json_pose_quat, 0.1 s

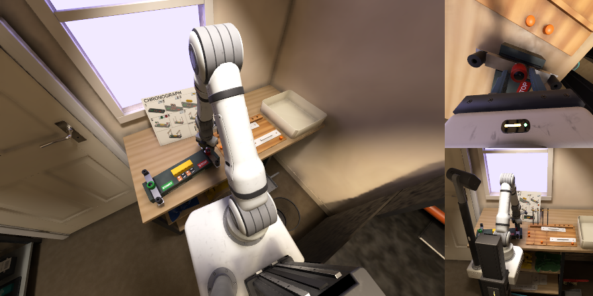R 472 6 84, 0 1 -100, -78 -62 0, 44. Base. Head -23 54. Camera -9 121 776, 54 -23 -81, -39 -92 0
{"arm": {"position": [0.472, 0.006, 0.084], "rotation": [0.002, -0.900, 0.436, 0.002], "gripper": 0.044}, "base": [0.000, 0.000, 0.000], "head": [-0.400, 0.939]}

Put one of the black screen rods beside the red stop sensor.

{"arm": {"position": [0.472, 0.005, 0.085], "rotation": [0.001, -0.899, 0.439, 0.003]}}
